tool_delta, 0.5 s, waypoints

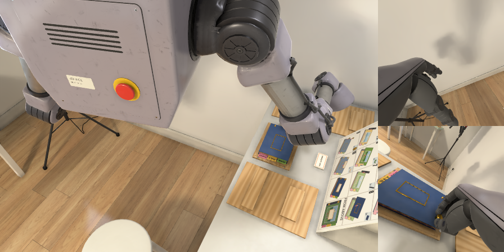R 367 834 752, 0 100 -1, -82 1 57, 8, tips 15 36 123, 21 58 125, 5 59 125, -12 42 56, -28 40 51. L -374 726 1042, 0 100 0, -29 0 -96, 96, tips 15 12 123, 26 -105 124, 5 -106 125, -16 -106 122, -40 -102 103. Base. Camera 1619, -4 73 69, 100 5 0

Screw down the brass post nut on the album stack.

R500503501498501618492t502514495i499494498m500494497r500499500l500500500 L500500500500500500500 B499500500
